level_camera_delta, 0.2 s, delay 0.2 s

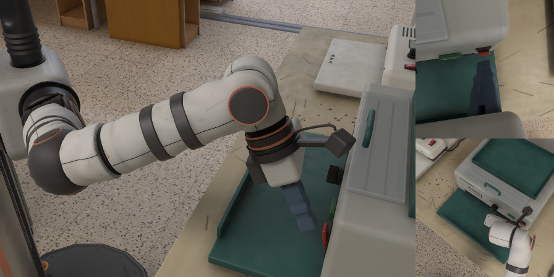R 139 444 426, 41 87 -27, -26 -17 -95, 0. Camera 569, 0 58 81, 100 0 0

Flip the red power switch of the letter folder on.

R513499495500500500500
